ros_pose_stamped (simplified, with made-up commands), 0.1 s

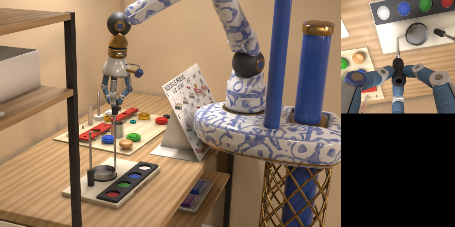R 427 308 250, 7 -1 -100, 69 72 5, 15, tips 0 -15 146, 14 8 146, -13 7 146. Base. Camera -262 1713 725, 32 -90 -31, -94 -34 3
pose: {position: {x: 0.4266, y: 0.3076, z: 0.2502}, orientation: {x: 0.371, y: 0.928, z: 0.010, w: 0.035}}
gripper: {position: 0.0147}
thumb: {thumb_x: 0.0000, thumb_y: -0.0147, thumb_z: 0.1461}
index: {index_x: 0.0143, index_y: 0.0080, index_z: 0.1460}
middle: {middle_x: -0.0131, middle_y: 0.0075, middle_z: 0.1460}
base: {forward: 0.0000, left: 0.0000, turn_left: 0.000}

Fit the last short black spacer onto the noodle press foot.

pose: {position: {x: 0.4269, y: 0.3064, z: 0.2458}, orientation: {x: 0.371, y: 0.927, z: 0.021, w: 0.043}}
gripper: {position: 0.0004}
thumb: {thumb_x: 0.0000, thumb_y: -0.0046, thumb_z: 0.1416}
index: {index_x: 0.0012, index_y: 0.0002, index_z: 0.1390}
middle: {middle_x: -0.0013, middle_y: 0.0010, middle_z: 0.1394}
base: {forward: -0.0001, left: 0.0001, turn_left: 0.000}
